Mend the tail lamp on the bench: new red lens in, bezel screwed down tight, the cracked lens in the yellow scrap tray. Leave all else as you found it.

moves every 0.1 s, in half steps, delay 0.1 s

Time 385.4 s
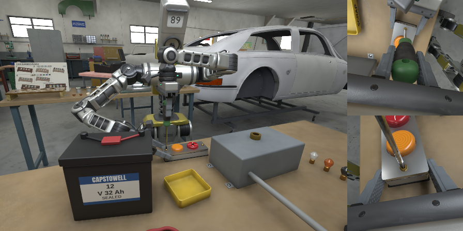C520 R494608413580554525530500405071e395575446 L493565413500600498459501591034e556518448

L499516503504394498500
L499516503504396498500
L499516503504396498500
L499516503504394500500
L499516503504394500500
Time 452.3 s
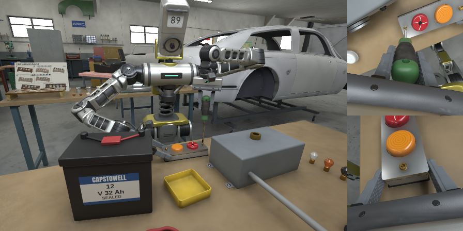C520 R494608413580554525530500405071e395575446 L532563425500600500407500537034e592513466

L502500499500614500500
L502500499500614500500
L502500499500612500500
L500500500500614500500e501510497
L500500500500614500500
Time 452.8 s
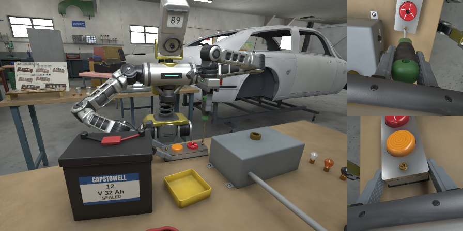C520 R494608413580554525530500405071e395575446 L533563425500600499488501599034e593518464

L499500498500614500500
L501500497500614500500
L499500498500614500500
L500500500500614500500
L500502500500614500500e498508496
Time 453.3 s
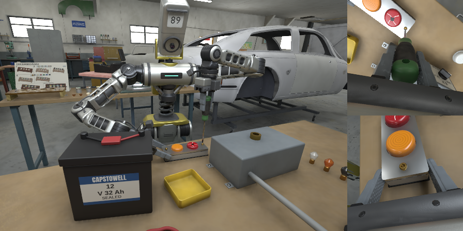C520 R494608413580554525530500405071e395575446 L533563425499600500581501558034e593522463

L499500498500614500500
L497500499500614500500e497496499
L498500501499614498500e496490500
L500500500499606498500
L500508500500566500500
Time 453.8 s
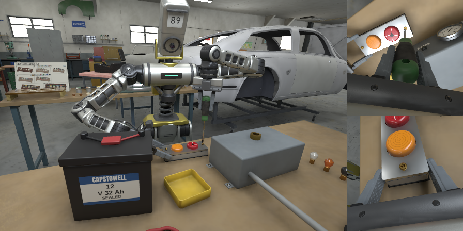C520 R494608413580554525530500405071e395575446 L532563425500600500590500457034e592523463

L500516500500524500500
L500512500
L500506500
hold
hold
L502506499500450500500
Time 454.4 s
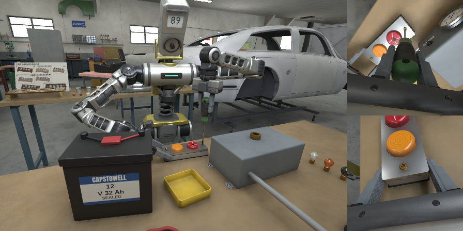C520 R494608413580554525530500405071e395575446 L532565425500600500580500440034e592524462

L502506499500402500500e505488506
L502506499500384500500
L502506499500382500500
L503506501500382500500
L503506501500382500500e503484507
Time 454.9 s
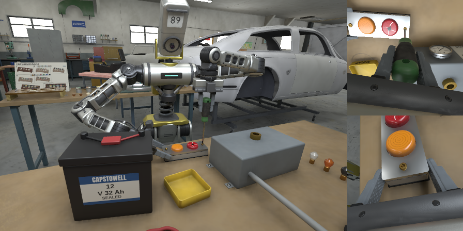C520 R494608413580554525530500405071e395575446 L532565425500600500597500524034e592522463

L501506502500382500500
L501506502500382500500
L501506502500382500500
L500506500500380500500e501482506
L500506500500380500500
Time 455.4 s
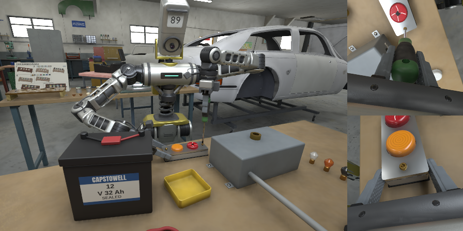C520 R494608413580554525530500405071e395575446 L533565425500600499524501597034e593518465

L500506500500382500500
L500506500500382500500
L498506501500382500500e496480506
L498506501500382500500
L498506501500382500500
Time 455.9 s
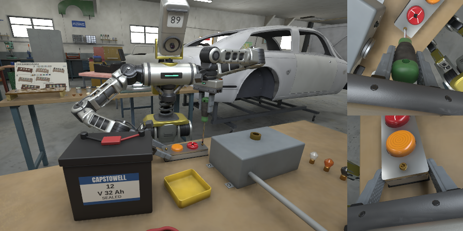C520 R494608413580554525530500405071e395575446 L532565425500600499425500566034e592513466

L500506500500382500500
L500506500500382500500e492476506
L499506498500380500500
L499504498500380500500
L499504498500382500500
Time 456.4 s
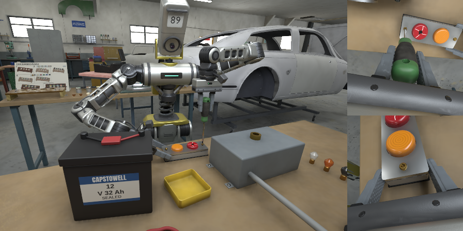C520 R494608413580554525530500405071e395575446 L532565425500600500407500463034e590507468

L499504498500382500500
L499504498500382500500
L502504499500382500500e486472508
L502504499500380500500
L502504499500388500500
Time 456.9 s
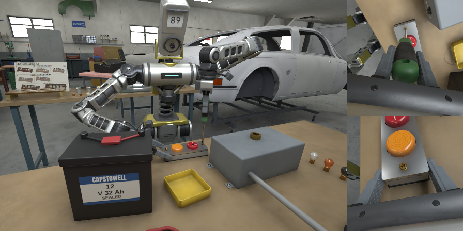C520 R494608413580554525530500405071e395575446 L532565425500600500489500401034e588501469

L502504499500430500500
L500504500502474499500
hold
L500504500
R500500500500500500523 L502504499500498500500
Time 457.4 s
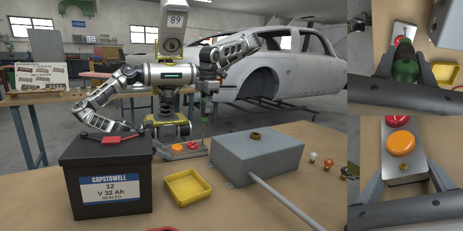C520 R494608413580554525530500405071e395575446 L532565425500600501531501405034e586498470

L502496499
L503488501500500500500
L503470501500508500500
L510458502500518500500
L521454504500538500500
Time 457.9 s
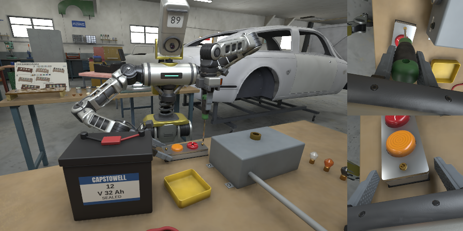C520 R494608413580554525530500405094e395575446 L533560425500600501527501404034e586497471

L533456505500560500500
R508496503 L540458506500576500500
R516490506 L544458506500584500500
R528482509498500501500 L545460508500584500500
R541480513497500503500 L543464507500578500500
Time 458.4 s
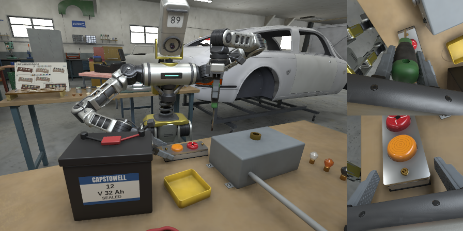C520 R496607414580555525530500405094e396575446 L543548426500600500464500407034e593498476

R549486516497500508500 L531474506501560497500e513502514
R553492516497500512500 L519484503501538497500
R553500516496500515500 L507492501500518500500
R551504517496500515500
R539504513497500512500 L500500500500502500500
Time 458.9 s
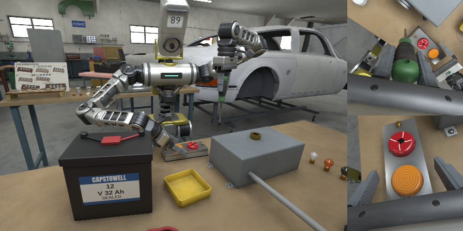C520 R510604418574563523530500405094e404575439 L549543427501600500431501428034e597500479

R524502509497500508500
hold
R503500501
hold
hold
R500500500500500500470
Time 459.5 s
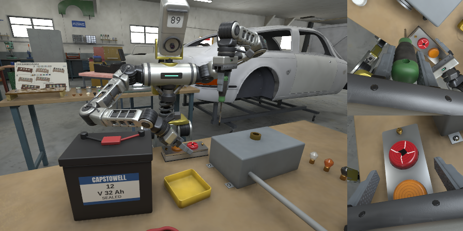C520 R514605420571567522530500405094e409574436 L549543427501600500431501428034e596500479

hold
hold
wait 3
R500498500
R500492500
R500484500
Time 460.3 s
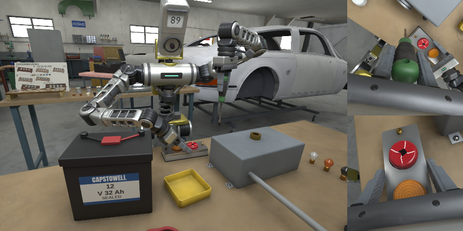C520 R514604420571567522530500405071e409574436 L549543427501600500431501428034e596500479

R500474500
R500464500
R500456500
R500462500
R500474500
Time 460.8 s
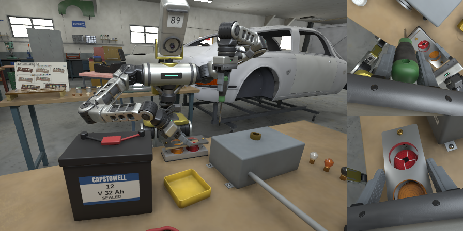C520 R514596420571567522530500405071e409571434 L549543427501600500431501428034e596500479

R500486500
hold
hold
hold
R485500496
R465500489
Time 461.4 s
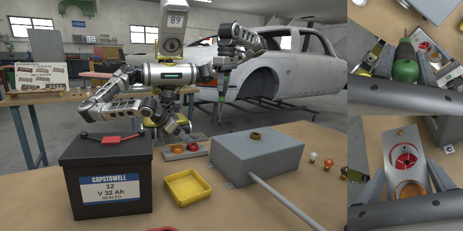C520 R514593420571567522530500405071e409570433 L549543427501600500431501428034e596500479

R438498479500502500500
R418498473
R404500471
R400500468500502500500
R399498466
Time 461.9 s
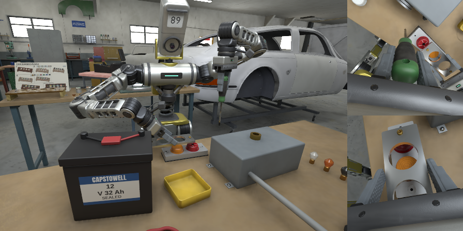C520 R497593414571567521529500404071e397567440 L549543427501600500431501428034e597500479

R400498468
R400498468
R400498468500502500500
R400500468500504500500
R400500468500508500500e468470527
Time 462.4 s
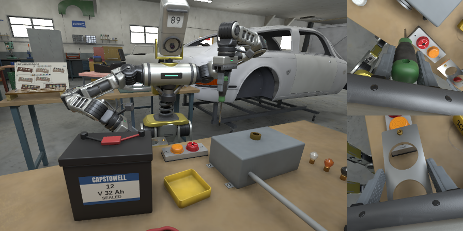C520 R469593405572567520527500404071e383561449 L549543427501600500431501428034e597500479

R400502468500514500500e466468532
R401504470500518500500
R401504470501520502500
R401506470501522502500
R400506468500524500500
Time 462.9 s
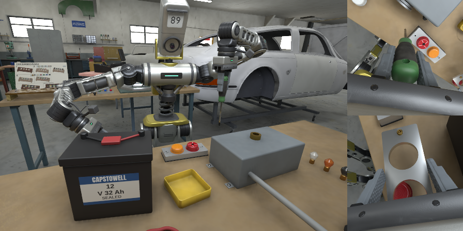C520 R441593397574567511514500401071e375553458 L549543427501600500431501428034e597500479

R403506464500526500500
R411510458500530500500
R421516450500536500500
R426520443500542500500
R431520439500544500500
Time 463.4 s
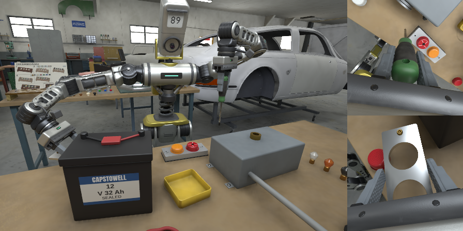C520 R416596386574567490487500401071e372550463 L549543427501600500431501428034e597500479

R436524441501542502500
R441528445501538502500
R457534458500530500500
R472540471500520500500
R486538484500512500500
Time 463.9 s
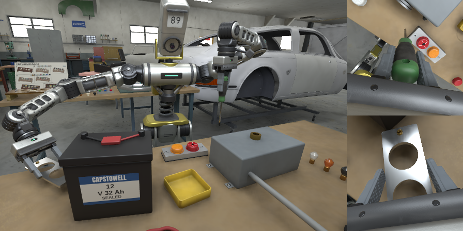C520 R400603372566567465453500412071e373553461 L549543427501600500431501428034e596500479

R495530494
R499520498
R498512501
R500506500
R500504500
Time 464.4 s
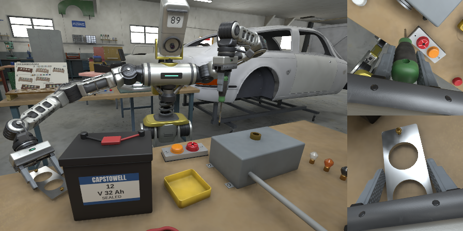C520 R398611370564567462448500415071e375557459 L549543427501600500431501428034e596500479

hold
R501502502
hold
hold
R500502500500500500513
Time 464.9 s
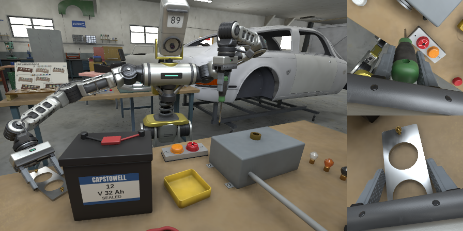C520 R398611370564567461448500414071e375557459 L549543427501600500431501428034e596500479

hold
hold
hold
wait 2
R503488501
R503470501
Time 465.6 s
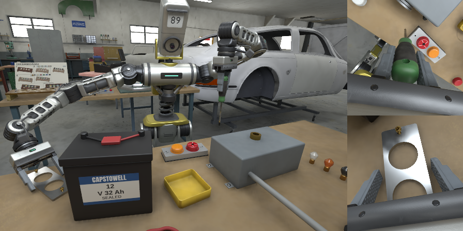C520 R397611370564567461448500414083e375557459 L549543427501600500431501428034e596500479

R506450504500498500500
R518440512501492502500
R544448526501482502500
R569462542501472502500
R585476554502464504500
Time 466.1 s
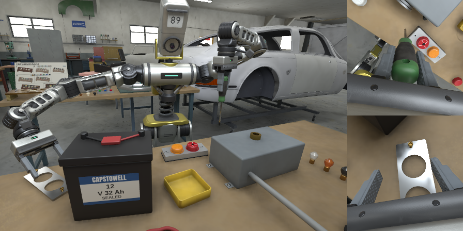C520 R403599372565568466454500411084e372551462 L549543427501600500431501428034e596500479

R594484559500460504500
R599488559502460504500
R598488557502462504497
R598492553500464504500e510506483
R600496547500468504500
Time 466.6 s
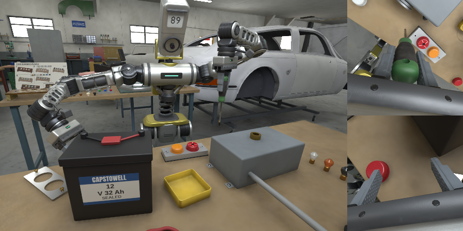C520 R428595388570571491488500401080e372550462 L549543427501600500431501428034e596500479

R603498544500472504500
R602500542501474506496
R602500542501476506500
R602500542500476504500
R601502540500478504500
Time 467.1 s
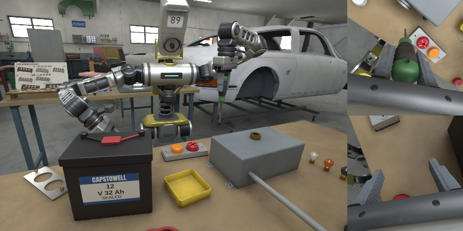C520 R456594400566575509515500401077e378556454 L549543427501600500431501428034e596500479

R600502539500480504500
R602502538499488503500
R603500535500494500497
R603500535500498500497
R602502533
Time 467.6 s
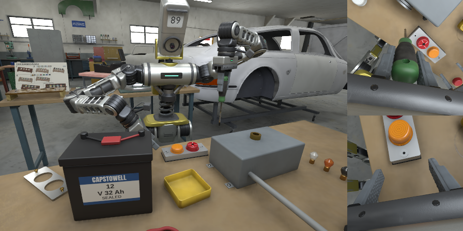C520 R484595410562577519529500404075e392563441 L549543427501600500431501428034e596500479

R602502533e566512462
R602502533
R600502532
R593502531
R570500524
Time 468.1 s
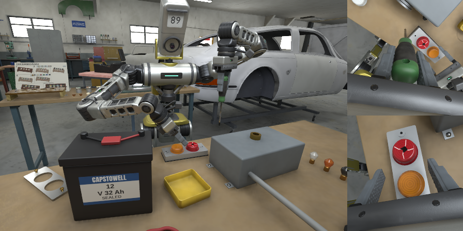C520 R512596419561577519529500404074e412568431 L549543427501600500431501428034e596500479

R544500515
R520502506
R507500501
hold
hold
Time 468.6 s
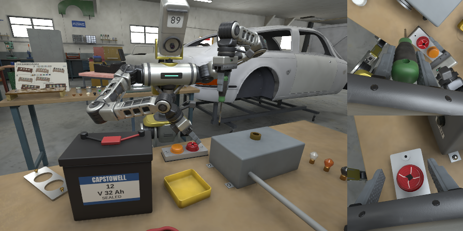C520 R523596423561577519529500404074e421569428 L549543427501600500431501428034e596500479

R497510499
R497522499
R497532497
R497538497
R497532499
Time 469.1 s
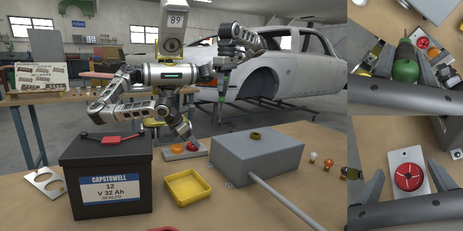C520 R523601422561577519529500404074e421570429 L549543427501600500431501428034e596500479

R498518501
R500508500
hold
hold
hold
R500498500500500500471
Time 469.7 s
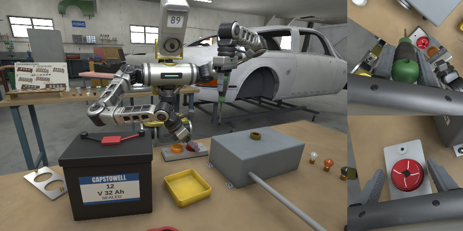C520 R523605422561577519529500404074e420572431 L549543427501600500431501428034e596500479

hold
hold
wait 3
R500496500
R500490500
R499476498
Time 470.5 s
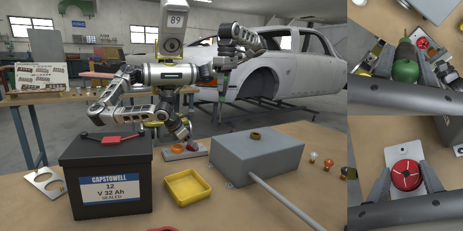C520 R523604422561577519529500404049e420572430 L549543427501600500431501428034e596500479

R499464494500504500500
R499462483500516500500
R499468468500530500500
R496478451500546500500
R495488439500558500500
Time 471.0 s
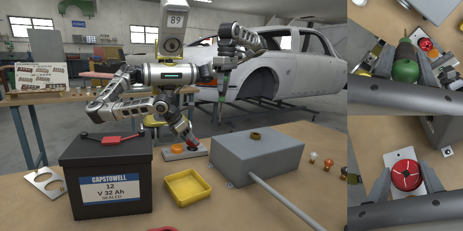C520 R523596418563577511517500402049e419569429 L549543427501600500431501428034e596500479

R494494433499562498500
R494496433499562498500
R489496431502562499500
R485496428502562499500
R480500421500562500500
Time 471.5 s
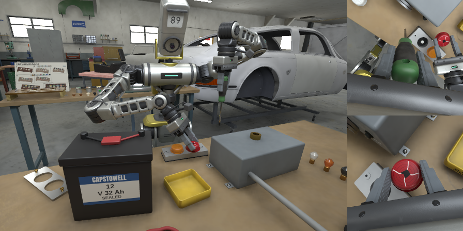C520 R520594401560577476462500408049e419568429 L549543427501600500431501428034e596500479

R476502417500562500500
R474504413500560500500
R475506410500556500500
R480512410500548500500
R486514414500538500500
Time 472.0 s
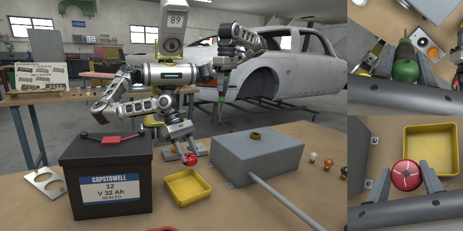C520 R514595378537577448418501442049e427569427 L549543427501600500431501428034e596500479

R492512433498526501500
R497508458498516501500
R498506481
hold
hold
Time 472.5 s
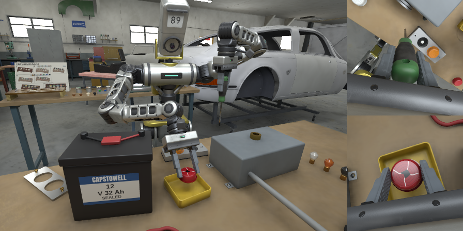C520 R512597362524576440407500462049e434568426 L549543427501600500431501428034e596500479

R500508500
R499518498
R499530498
R499538498
R499536498
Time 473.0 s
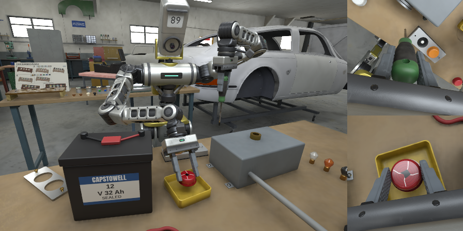C520 R511601362524576440408500462049e434569426 L549543427501600500431501428034e596500479

R499528498
R499518498
R500510500
hold
hold
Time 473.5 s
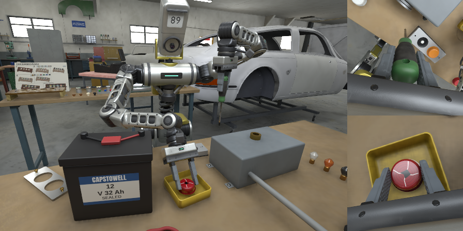C520 R511608361525576440408500462049e434572428 L549543427501600500431501428034e596500479

hold
R500500500500500500510
R500500500500500500508
hold
hold
hold
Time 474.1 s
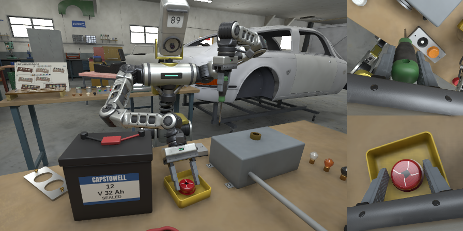C520 R511608361525576440408500462059e434572428 L549543427501600500431501428034e596500479

hold
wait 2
R500492500
R500480500500500500510
R499460503
R498446510500498500507
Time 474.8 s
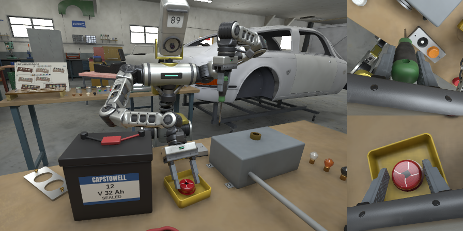C520 R511606362525576440408500462067e434571427 L549543427501600500431501428034e596500479

R490448531500496500500
R484460553502494499500
R478474573500490500500
R473486587500486500500
R462494587500480500500
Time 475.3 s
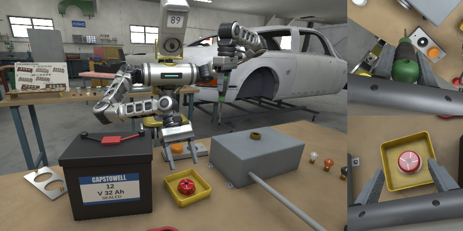C520 R508594372528576442410500457074e427569427 L549543427501600500431501428034e596500479

R452496578501472502500
R439500569503462501500
R427502561502454499500
R419504554500450500500
R415506549500450500500
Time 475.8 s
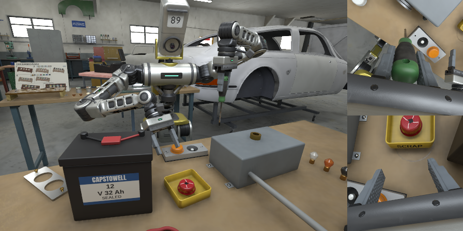C520 R494593393543577453426500433074e402568436 L549543427501600500431501428034e597500479

R412508539500452500500
R407510526500456500500
R404512514502460499500
R402516506500462500500
R400516503500462500500
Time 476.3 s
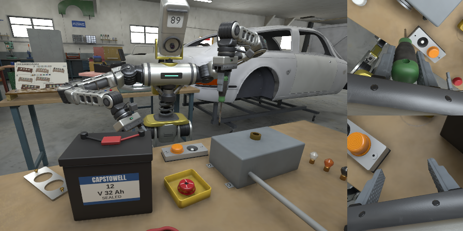C520 R469595403559577475461500408074e376554456 L549543427501600500431501428034e597500479

R400516503500462500500
R406514505500464500500
R413514506500466500500
R434510505500474500500
R460506503500484500500
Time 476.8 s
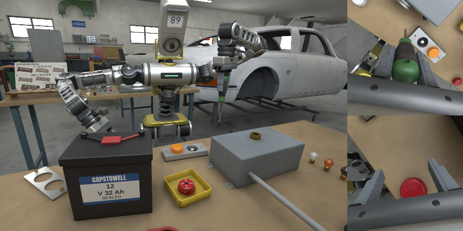C520 R443599404564577496493500400074e370545466 L549543427501600500431501428034e597500479

R481504502500492500500
R494502501
hold
hold
R500510500
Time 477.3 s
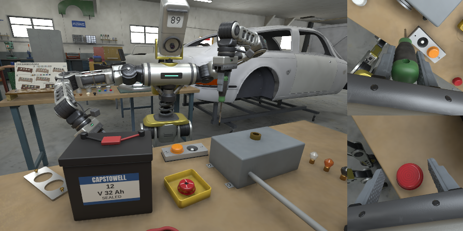C520 R437600404565576501501500400074e369545467 L549543427501600500431501428034e597500479

R502522499
R502534499
R499538498
R500530500
R500518500
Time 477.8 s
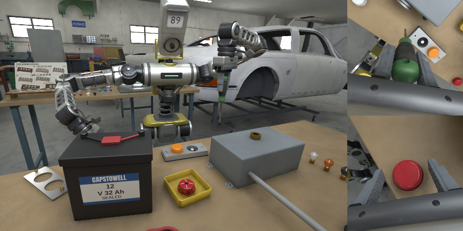C520 R437608404565576501501501400074e370547466 L549543427501600500431501428034e596500479

R500508500
hold
hold
R500500500500500500471
hold
hold
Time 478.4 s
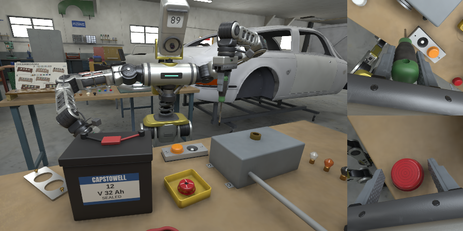C520 R437609404565576501500500400063e370548466 L549543427501600500431501428034e596500479

hold
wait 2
R503490501
R507478501
R524464505
R546456510
